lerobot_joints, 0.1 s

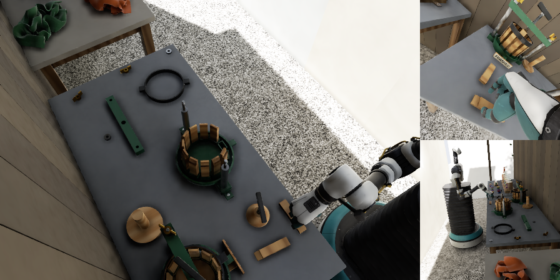R joints 5 12 119 9 -83 7, 451 -275 52, 0 0 -100, 100 -2 0, 22, tips 14 21 124, 15 73 125, 6 43 74, -9 40 66, -21 39 59. Torso joints 311. Base. Camera 842 -193 1104, -25 -41 -87, -85 53 -1
{"j1.pos": 5.1, "j2.pos": 11.8, "j3.pos": 119.3, "j4.pos": 8.9, "j5.pos": -83.3, "j6.pos": 6.8, "grip.pos": 23, "thumb_x.pos": 14.5, "thumb_y.pos": 21.0, "thumb_z.pos": 124.2, "index_x.pos": 15.2, "index_y.pos": 72.9, "index_z.pos": 124.9, "middle_x.pos": 6.1, "middle_y.pos": 43.4, "middle_z.pos": 73.9, "ring_x.pos": -9.5, "ring_y.pos": 40.0, "ring_z.pos": 65.8, "little_x.pos": -21.3, "little_y.pos": 38.9, "little_z.pos": 59.4, "t1.pos": 310.8, "forward.pos": 0.0, "left.pos": 0.0, "turn_left.pos": 0.0}

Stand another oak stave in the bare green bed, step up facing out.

{"j1.pos": 4.9, "j2.pos": 11.5, "j3.pos": 118.8, "j4.pos": 8.6, "j5.pos": -82.7, "j6.pos": 6.8, "grip.pos": 23, "thumb_x.pos": 14.6, "thumb_y.pos": 20.8, "thumb_z.pos": 124.2, "index_x.pos": 15.1, "index_y.pos": 72.6, "index_z.pos": 124.9, "middle_x.pos": 6.1, "middle_y.pos": 43.5, "middle_z.pos": 74.2, "ring_x.pos": -9.5, "ring_y.pos": 40.2, "ring_z.pos": 65.9, "little_x.pos": -20.8, "little_y.pos": 38.9, "little_z.pos": 58.9, "t1.pos": 310.8, "forward.pos": 0.0, "left.pos": 0.0, "turn_left.pos": 0.0}
